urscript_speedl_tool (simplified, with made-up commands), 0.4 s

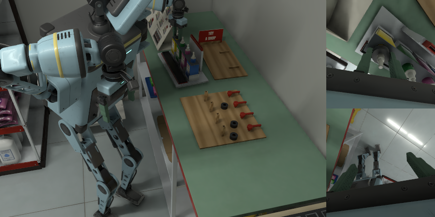R -140 663 747, 0 100 0, -56 0 -83, 110. L 79 944 1703, -1 100 0, 64 0 -77, 36. Base. Camera 1091, 0 67 75, 100 0 0

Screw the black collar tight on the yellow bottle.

right: speedl(in_tool([0.000, 0.000, 0.000, 0.00, 0.00, 0.00]), a=5)
right: rq_move(0)
left: speedl(in_tool([0.002, 0.000, 0.000, 0.00, 0.00, 1.17]), a=5)
left: rq_move(255)
set_base([0.000, 0.000, 0.000])
